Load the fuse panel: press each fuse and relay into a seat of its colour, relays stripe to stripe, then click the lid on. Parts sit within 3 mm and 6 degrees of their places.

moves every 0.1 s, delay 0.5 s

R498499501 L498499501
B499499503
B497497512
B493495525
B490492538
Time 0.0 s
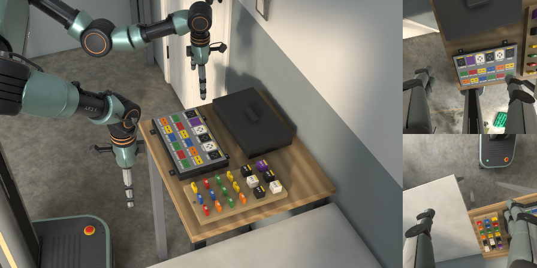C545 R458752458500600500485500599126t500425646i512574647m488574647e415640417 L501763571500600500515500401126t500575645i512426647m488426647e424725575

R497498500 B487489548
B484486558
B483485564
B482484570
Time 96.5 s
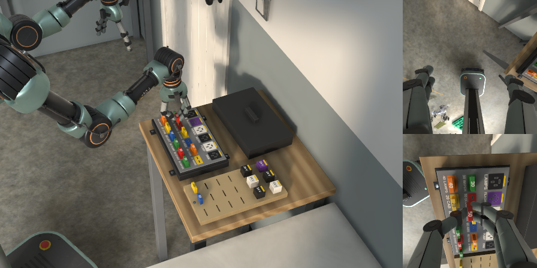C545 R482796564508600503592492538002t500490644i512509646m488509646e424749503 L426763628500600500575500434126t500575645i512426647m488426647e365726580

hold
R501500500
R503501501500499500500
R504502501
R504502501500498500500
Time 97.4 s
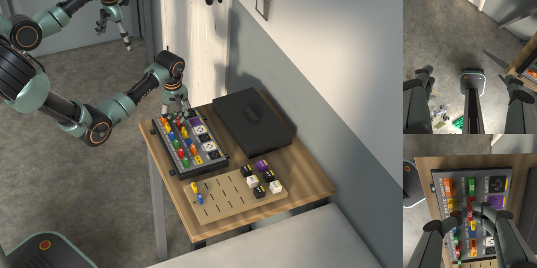C545 R484799564508600503592492539002t500490644i512509646m488508646e425749503 L426763628500600500575500434126t500575645i512426647m488426647e365726580

R498504499
R498505499
R499506499
R499506499
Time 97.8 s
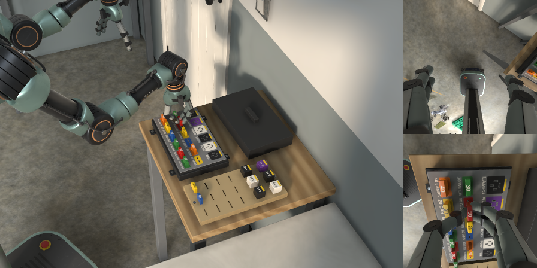C545 R485801565507600503591492540002t500490644i512509646m488508646e426748504 L426763628500600500575500434126t500575645i512426647m488426647e365726580

R498506499
R498507499
R498509498
R498510498
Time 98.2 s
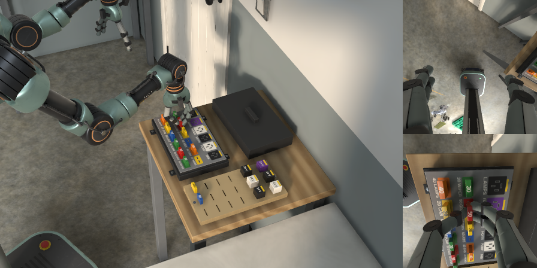C545 R485802565508600504591491540002t500490644i512509646m488508646e426748504 L426763627500600500575500434126t500575645i512426647m488426647e365725580

R498509498
R498510498
R498511498
hold
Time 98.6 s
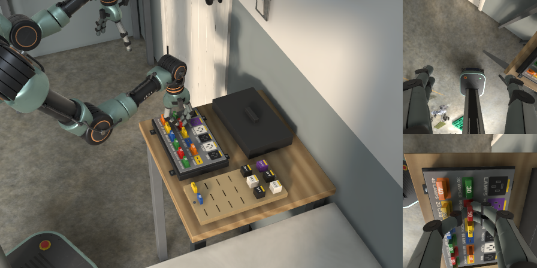C545 R485804565508600504591491540001t500490644i512509646m488508646e426748504 L426763627500600500575500434126t500575645i512426647m488426647e365725581

hold
R499507499t500526485i500479489m500479489
R499503499t500505498i500496499m500496499
R499501499t500499500i500501500m500501500
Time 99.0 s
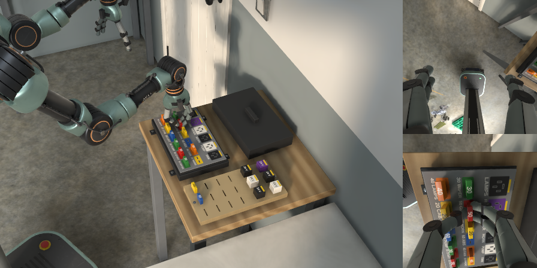C545 R485804565509600504591490540001t500490643i512509646m488509646e426748504 L425763627500600500575500434126t500575645i512426647m488426647e365725581

R499499499t500498500i500502500m500502500
R499497499t500498500i500503500m500503500
R499492499
R499483497
R500478492t500499499
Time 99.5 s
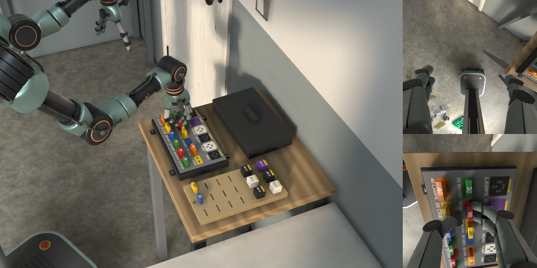C545 R485804565508600504591491540004t500489644i512510646m488509646e426748504 L426763628500600500575500434126t500575645i512426647m488426647e365725581

R504484475i500502500m500502500
R508494458t500499501m500503500
R511499449499501501500t500498501i500502500
R511500448i500502500
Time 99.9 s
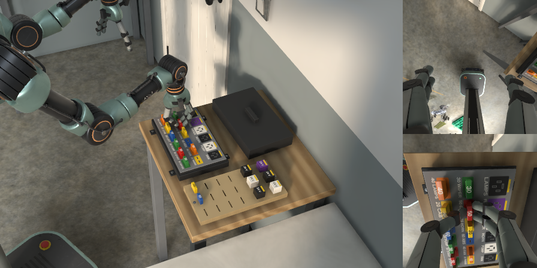C545 R485801564508600504591492540009t500486644i512513646m488512646e426748504 L426763628500600500575500434126t500575645i512426647m488426647e365726581

R510499449t500498501
R510499449500500501500m500501500
R510499449
R510499450500501501500
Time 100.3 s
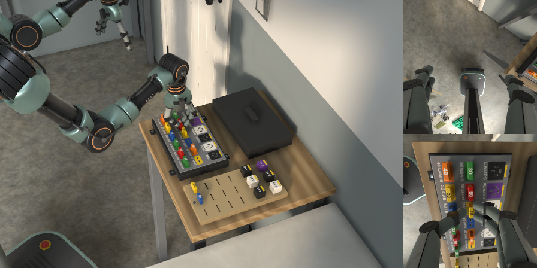C545 R487797552508600503591492540012t500485644i512514646m488514646e429751490 L426763628500600500575500434126t500575645i512426647m488426647e365726580

R510499449
R510499449
R510499450
R510499451499501500500
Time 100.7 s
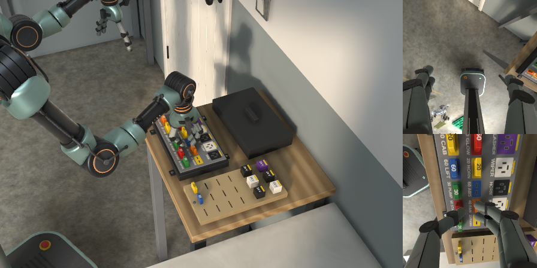C545 R493797527506600503592493539016t500483645i512516646m488516646e435749468 L426763627500600500575500434126t500575645i512426647m488426647e365725581

R509500452
R508504458500501501500
R505513471
R501520486
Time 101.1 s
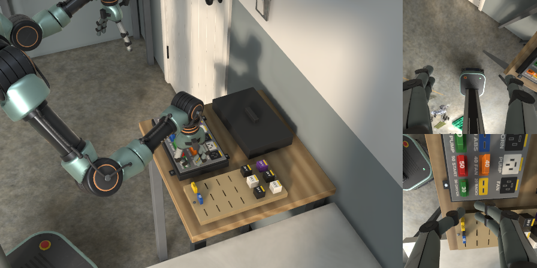C545 R498797506506600503592494539016t500483645i512516646m488516646e441739445 L426763627500600500575500434126t500575645i512426647m488426647e365725581

R499519496
R499513500
R499506500
hold
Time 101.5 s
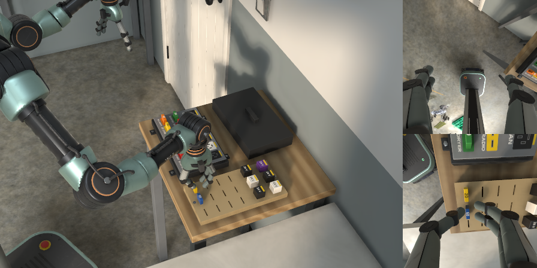C545 R502800488505600502593495537016t500483645i512516646m488516646e444727431 L426763627500600500575500434126t500575645i512426647m488426647e365725581

R498499499
hold
hold
hold
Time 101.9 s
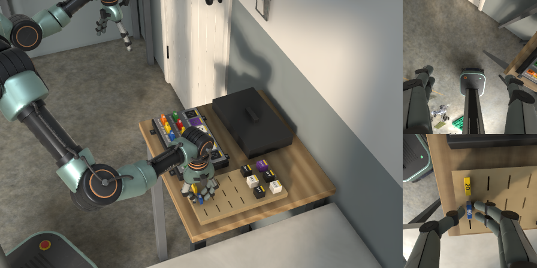C545 R502807487505600502593495538016t500483645i512516646m488516646e442731434 L426763628500600500575500434126t500575645i512426647m488426647e365725581

hold
R498498501
hold
hold
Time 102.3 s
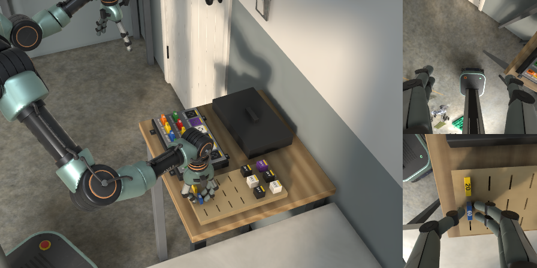C545 R502807487505600502593495537016t500483645i512516646m488516646e442731433 L426763627500600500575500434126t500575645i512426647m488426647e365725581

hold
R499499499t500505500i500496500m500496500
R499500500
Rt500505500i500496500m500495500
Rt500505500i500496500m500495500
Rt500505500i500496500m500495500
R499498499t500499500i500495500m500501500
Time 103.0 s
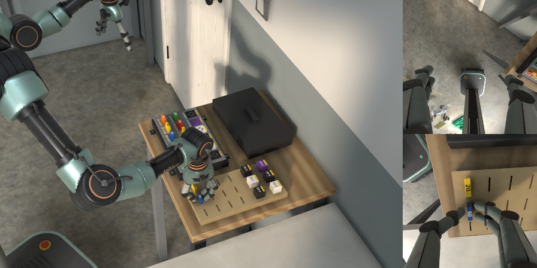C545 R502807487505600502593495537015t500483645i512515646m488516646e442731434 L426763627500600500575500434126t500575645i512426647m488426647e365725581

R499495499t500516491i500488494m500488494
R498491499t500532479i500476487m500475486
R498482500t500542466i500468479m500466478
R498474503t500540468i500469480m500467479
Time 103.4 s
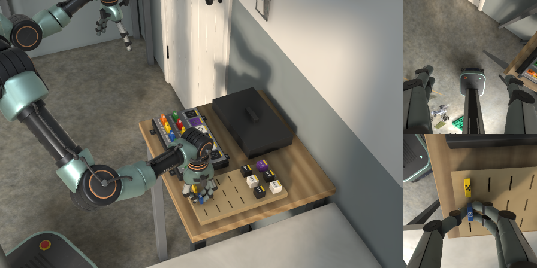C545 R502807488505600502593495537006t500488646i512512647m488511647e441731434 L426763627500600500575500434126t500575645i512426647m488426647e365725581

R495470516t500539470
R492473531i500468480
R490483542500500499500t500538471
R489492549
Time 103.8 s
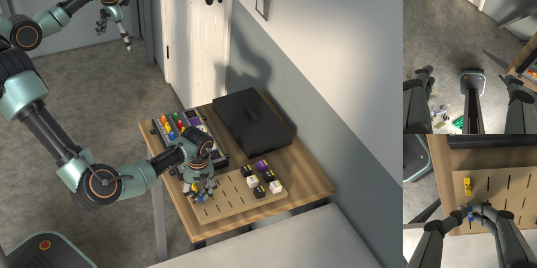C545 R502802488505600502593495537002t500491644i512509646m488510646e443728432 L426763627500600500575500434126t500575645i512426647m488426647e365725581

R488497552501500499500
R488498552
R487499550500500499500
R488499549500500498500
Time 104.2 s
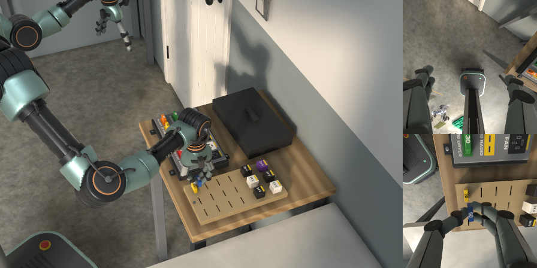C545 R499793502506600502593494537002t500491644i512510646m488510646e444732438 L426763627500600500575500434126t500575645i512426647m488426647e365725581

R488499549
R489499545
R491503537
R493508526501500499500
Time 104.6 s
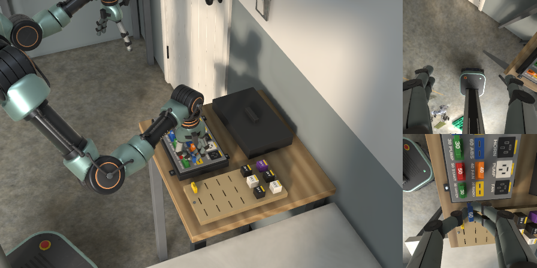C545 R495793521506600503593493537002t500491644i512510646m488510646e438746461 L426763628500600500575500434126t500575645i512426647m488426647e365725581

R495511515
R498511504
R499507499
hold
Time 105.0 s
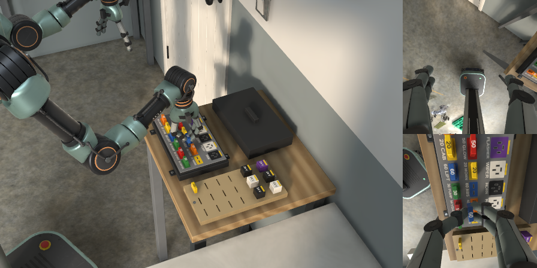C545 R491793540507600503592492537002t500491644i512510646m488510646e433751482 L426763628500600500575500434126t500575645i512426647m488426647e365725581

hold
hold
hold
R501500501
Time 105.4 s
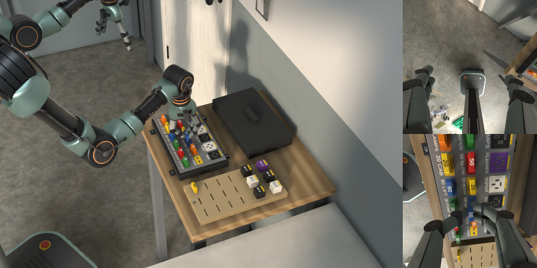C545 R490798544508600504592491537002t500491644i512510646m488510646e430751485 L426763627500600500575500434126t500575645i512426647m488426647e365726580

R502501501500500499500
R503502502
R502503502
R502502502
R500503501500501499500
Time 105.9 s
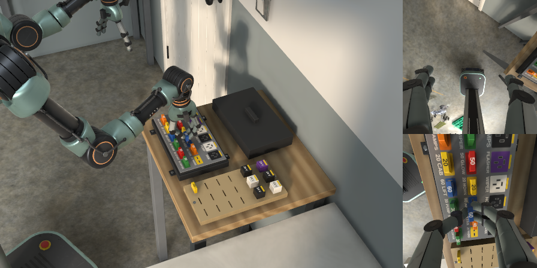C545 R490798544508600504592491537002t500491644i512510646m488510646e431751485 L426763628500600500575500434126t500575645i512426647m488426647e365725581

R499504500
R498505499500500500500t500537472i500467479
R498504499
R499505499
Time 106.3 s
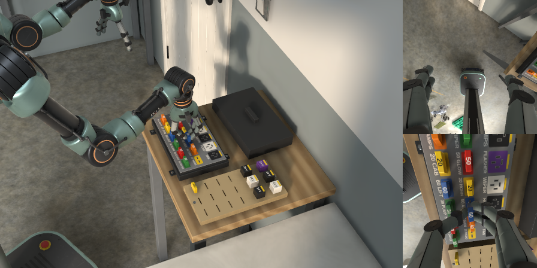C545 R492800545509600504592491537002t500491644i512510646m488510646e431751487 L426763627500600500575500434126t500575645i512426647m488426647e365725581

R498506499
R498507499
R498507499
R498508499
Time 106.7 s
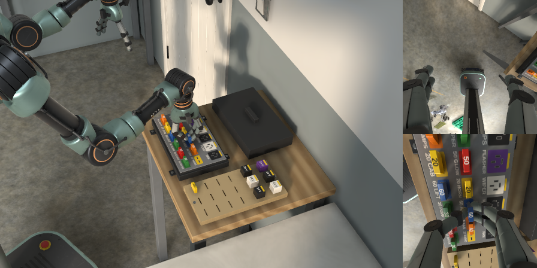C545 R492802545509600504592490537002t500491644i512510646m488510646e431751487 L426763627500600500575500434126t500575645i512426647m488426647e365725581

R498510498
R498511498
R498513498
R498512498
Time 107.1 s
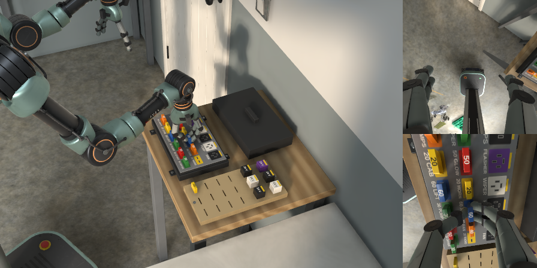C545 R492803546510599504592490537002t500491644i512510646m488510645e430751487 L426763627500600500575500434126t500575645i512426647m488426647e365725581

Rt500538470i500468480m500467480
hold
hold
R498506499t500530480i500475487m500474487
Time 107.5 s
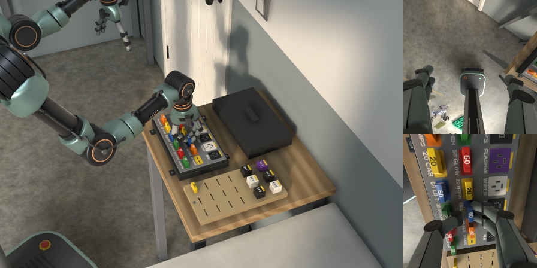C545 R492804546510599504592489537002t500491644i512509646m488510645e430751487 L426763627500600500575500434126t500575645i512426647m488426647e365725581

R499503499t500511495i500491497m500491497
R499501499t500499500i500500501m500501500
R499499500t500498500i500502500m500502500
R498496500t500498500i500503500m500503500
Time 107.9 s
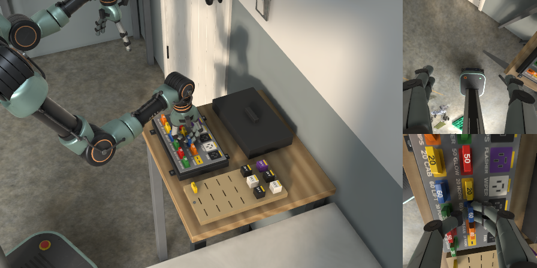C545 R492804545510599504592489537001t500491643i512510645m488510645e430751487 L426763627500600500575500434126t500575645i512426647m488426647e365725581

R498492499
R499483496
R500477491
R501484474t500499500i500501500
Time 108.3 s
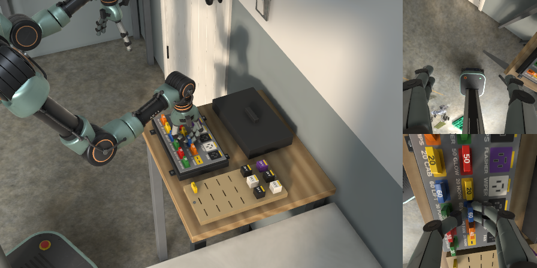C545 R492804545509600504592490537005t500489644i512511646m488511646e430751487 L426763628500600500575500434126t500575645i512426647m488426647e365725581

R504494457499500501500t500497501i500502500m500501500
R505499449m500502500
R505499447500500502500t500497501
R505499446
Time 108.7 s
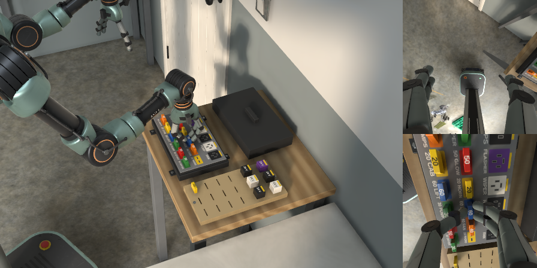C545 R492798544509600504592490537009t500488644i512513646m488514646e432751485 L426763628500600500575500434126t500575645i512426647m488426647e365725581

R505499447499499502500t500498501m500501501
R504501451i500501500
R504503456500500501500
R502512469500500501500
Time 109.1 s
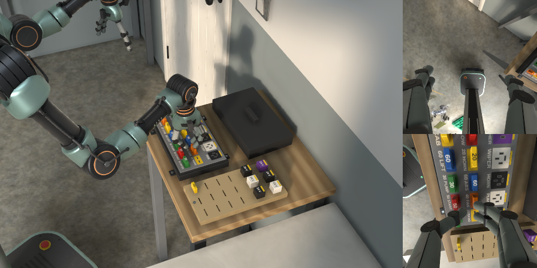C545 R494797527508600503593491537012t500485645i512515646m488515646e436748464 L426763627500600500575500434126t500575645i512426647m488426647e365726581

R501520483
R499520494
R498515499
R498507500
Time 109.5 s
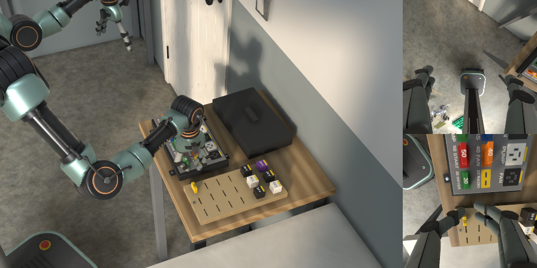C545 R497797505506600502592494538015t500483646i512515646m488516647e441737442 L426763627500600500575500434126t500575645i512426647m488426647e365725581

hold
hold
hold
hold
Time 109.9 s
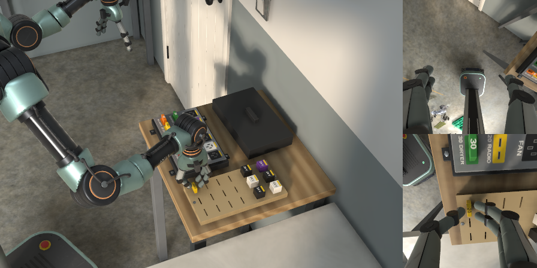C545 R498805498505600502592495538016t500483646i512516646m488516647e439738440 L426763627500600500575500434126t500575645i512426647m488426647e365725581

R499499500t500506500i500496501m500494500
R499500501
Rt500506499i500496500m500494499
Rt500506500i500494500m500494500
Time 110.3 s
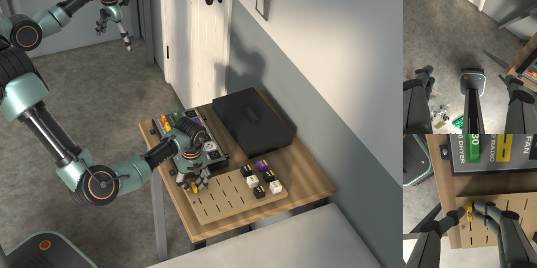C545 R498807498505600502592495538016t500483646i512516646m488516647e439738441 L426763627500600500575500434126t500575645i512426647m488426647e365725581

R499498499t500501500i500494500m500499500
Rt500508496i500494497m500494497
R499496499t500525485i500481490m500480490
R499491500t500538472i500471482m500469481
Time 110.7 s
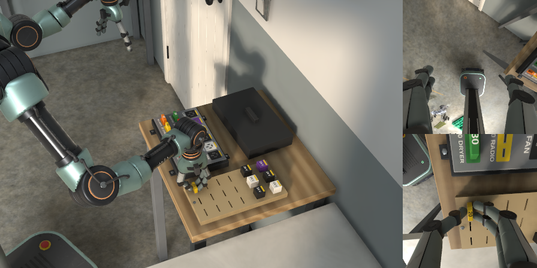C545 R498807498505600502592495538007t500488646i512513647m488512647e438739441 L426763627500600500575500434126t500575645i512426647m488426647e365725581

R498481500t500541467i500467479m500466478
R498472503t500539468m500466478
R499470518500500499500t500539469
R499473535t500538470
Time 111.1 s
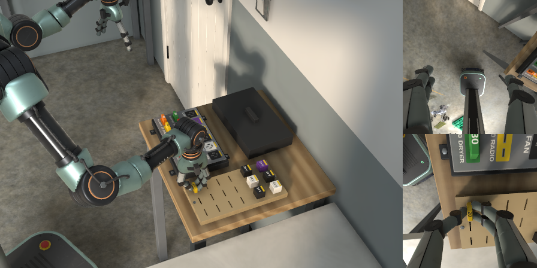C545 R498806498505600502592495538004t500489645i512510647m488510647e439738441 L426763627500600500575500434126t500575645i512426647m488426647e365725581

R499483547501500499500
R499494549501500498500
R499502543
R499507532
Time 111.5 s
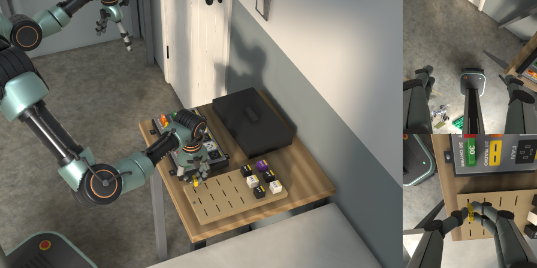C545 R498795503506600502592494538002t500491644i512510646m488510646e442736440 L426763627500600500575500434126t500575645i512426647m488426647e365725581

R499511517500500499500
R498512505
R498507500
hold
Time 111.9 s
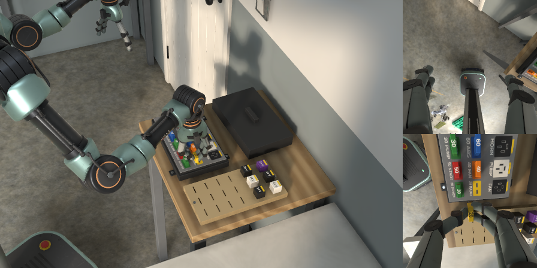C545 R498794523507600503592492538002t500491644i512510646m488510646e439746461 L426763628500600500575500434126t500575645i512426647m488426647e365725581

hold
hold
R499499500
R500500500
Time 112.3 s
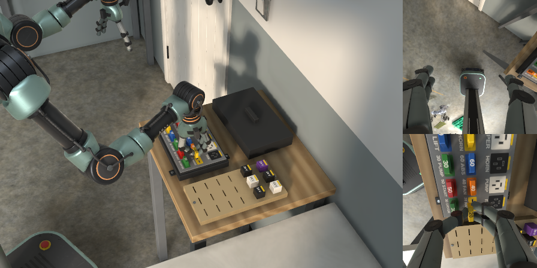C545 R498798525508600503592492538002t500491644i512510646m488510646e437748467 L426763627500600500575500434126t500575645i512426647m488426647e365726580

R502501500500499499500
R503502501
R503502502501499499500
R502503502
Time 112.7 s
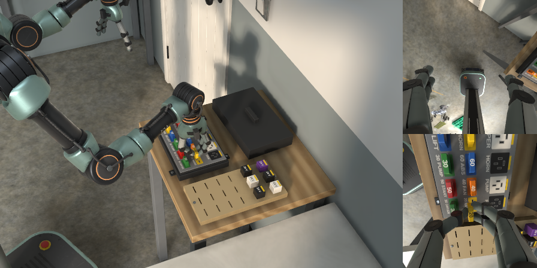C545 R498798525508600503592491538002t500491644i512510646m488510646e437748467 L426763628500600500575500434126t500575645i512426647m488426647e365725581

R500504500500499500500
R499504500
R499504500
R498504499t500538471i500466478m500465477
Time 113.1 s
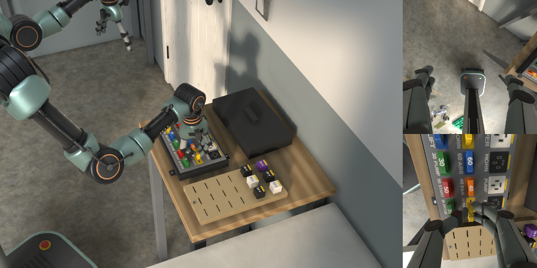C545 R500800526509600504592490539002t500491644i512510646m488510646e437748468 L426763627500600500575500434126t500575645i512426647m488426647e365725581

R498505499
R498506499
R498508499
R498508499
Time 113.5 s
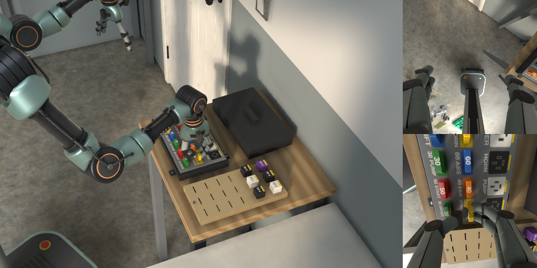C545 R500802526509600504591490540002t500491644i512510646m488510646e437748469 L426763627500600500575500434126t500575645i512426647m488426647e365725581

R497508499
R497510499
R498512499
R498513498t500538469i500467479m500466479
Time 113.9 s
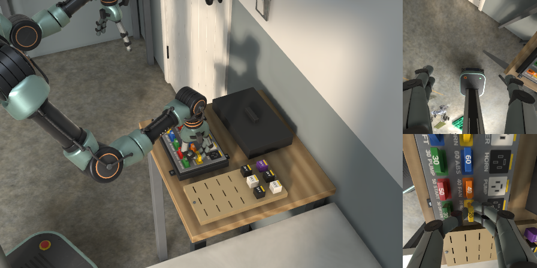C545 R500803526509600504591490540001t500491644i512510646m488510646e437748469 L426763627500600500575500434126t500575645i512426647m488426647e365725581

R497514498
hold
hold
R498506499t500527483i500477488m500476488
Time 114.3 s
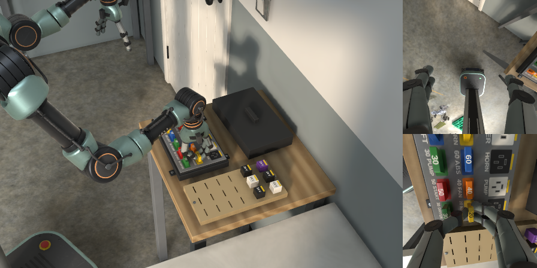C545 R500803526510599504591489540001t500491644i512510646m488510646e437748469 L426763627500600500575500434126t500575645i512426647m488426647e365725581

R498503500t500507497i500494498m500494498
R499501500t500499500i500501500m500501500
R498499500t500498500i500502500m500502500
R498496500t500497500i500503500m500503500
R498491500t500495500i500505500m500506500
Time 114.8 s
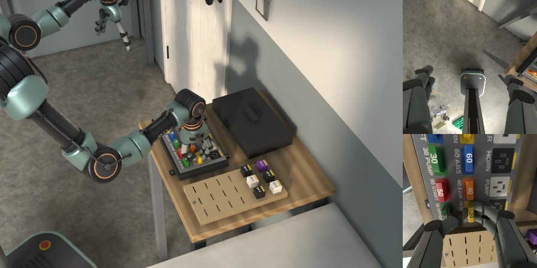C545 R500804526510599504591489540001t500492643i512511646m488510646e436749469 L426763627500600500575500434126t500575645i512426647m488426647e365725581

R499481499t500485501i500512500m500513500
R500473496t500487501
R508475483500499501500
R517482468
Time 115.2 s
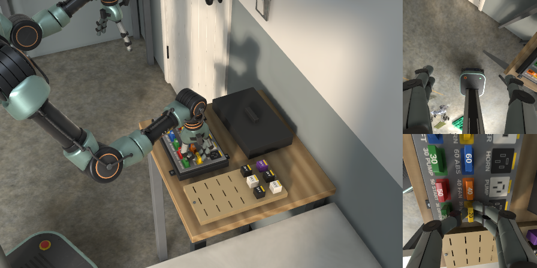C545 R500804526509600504591491540007t500488644i512513646m488512646e437749469 L426763628500600500575500434126t500575645i512426647m488426647e365725581

R523490457499499501500
R523496455499498501500
R523499455499498502500
R523498456
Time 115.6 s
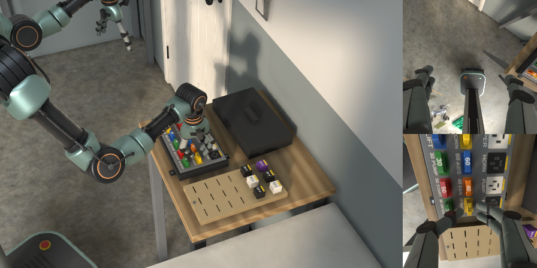C545 R501796525509600504591490540030t500476645i512523646m488523646e440746465 L426763628500600500575500434126t500575645i512426647m488426647e365725581

R524498455499499501500
R523499456499498501500
R523499456499498501500
R522499457500498501500
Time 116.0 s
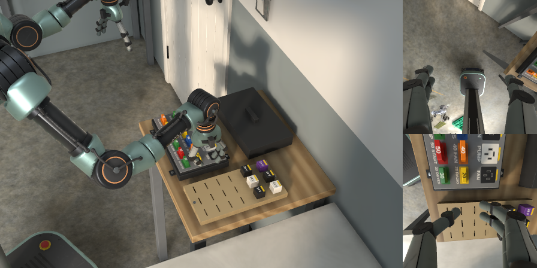C545 R511793507507600503590493542034t500474645i512525646m488526646e447736452 L426763627500600500575500434126t500575645i512426647m488426647e365725581

R520498461
R517498468499499500500
R512498475
R508498481499499500500
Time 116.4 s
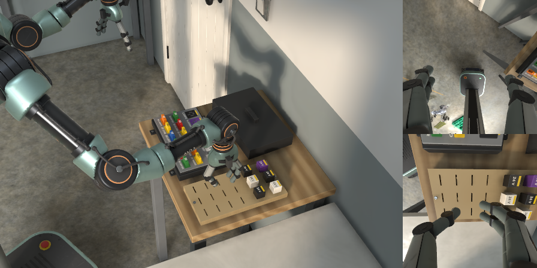C545 R523793486504600502589496544034t500474645i512525646m488526646e452728444 L426763627500600500575500434126t500575645i512426647m488426647e365725581

R503499490
R500499497
hold
hold
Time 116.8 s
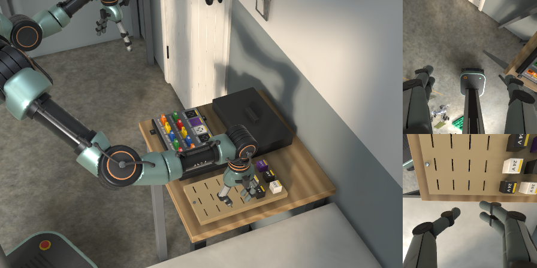C545 R531793472503600502589497546034t500474645i512525646m488526646e455723444 L426763627500600500575500434126t500575645i512426647m488426647e365725581

hold
B506501499
B516503496
B528505493
